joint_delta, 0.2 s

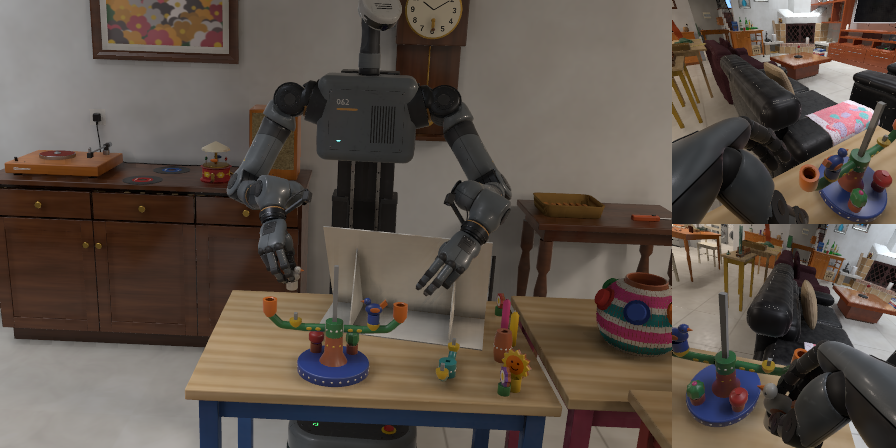R joints 9 28 -25 110 16 -64 56, 579 -148 183, 7 38 -92, 98 -20 0, 15, tips 17 31 122, 25 63 125, 6 62 125, -14 42 56. L joints 26 32 -16 87 61 -61 20, 658 169 216, -10 -55 -83, -99 17 1, 55, tips 17 -11 124, 27 -82 125, 6 -83 124, -13 -40 67. Torso joints 736. Base. Camera 2115 69 754, -96 -7 -28, -8 100 3

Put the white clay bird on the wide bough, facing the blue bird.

R623502495380613530410486t505530487i498480492m500484492r500500500 L500500500500501500499499t500500500i500500500m500500500r500500500 B500500500
